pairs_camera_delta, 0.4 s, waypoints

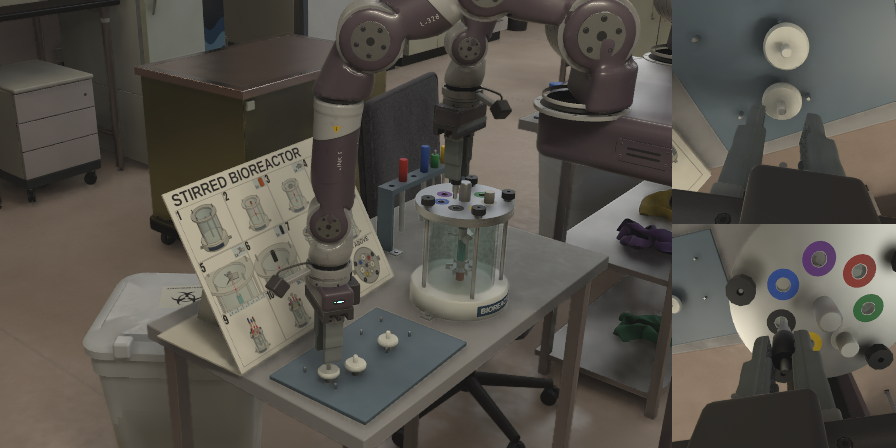R 214 -95 1502, -1 91 40, 64 -31 70, 17. L -12 195 1337, -1 92 40, 32 38 -87, 29. Base. Camera 782, 0 -92 -40

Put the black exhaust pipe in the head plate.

R: position x=+2 y=+7 z=-4 rotation rx=-0.2 ry=+0.3 rz=-0.2 grip=-17 | L: position x=+0 y=+0 z=+0 | base forward=+0 left=+0 turn_left=+0.0
